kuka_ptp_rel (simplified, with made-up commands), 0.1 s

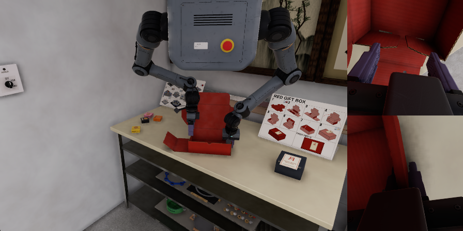R joints 44 29 -122 95 -14 -59 131, 266 -137 823, 34 -3 -94, -3 -100 2, 15. L joints 50 27 -103 103 -64 -41 70, 263 95 912, 0 -1 -100, -100 -1 0, 82. Torso joints 657. Base. Camera -976 5 1533, 91 14 -39, 15 -99 -2

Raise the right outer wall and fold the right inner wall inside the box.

R: PTP_REL {A1 -0.09, A2 -0.31, A3 0.23, A4 -0.36, A5 -0.15, A6 0.11, A7 0.06}
R: GRIP(13.9)
L: PTP_REL {A1 0.07, A2 0.26, A3 0.02, A4 -0.02, A5 0.09, A6 0.05, A7 -0.28}
L: GRIP(43.6)
